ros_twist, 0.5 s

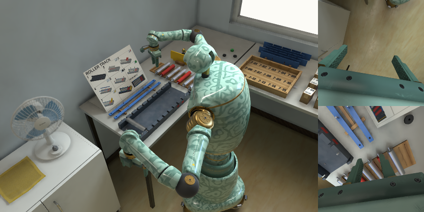R 498 -419 959, -1 0 -100, 70 -72 -1, 40. L 362 443 967, 1 -1 -100, -97 25 -1, 110. Base. Camera 32 1053 1998, 22 -69 -69, -97 -25 -5

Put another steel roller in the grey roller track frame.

right_twist: {linear: {x: -0.006, y: -0.234, z: -0.050}, angular: {x: -0.01, y: 0.01, z: 0.58}}
right_gripper: {position: 0.040}
left_twist: {linear: {x: 0.000, y: 0.000, z: 0.000}, angular: {x: 0.00, y: 0.00, z: 0.00}}
left_gripper: {position: 0.110}
cmd_vel: {linear: {x: 0.000, y: 0.000}, angular: {z: 0.000}}
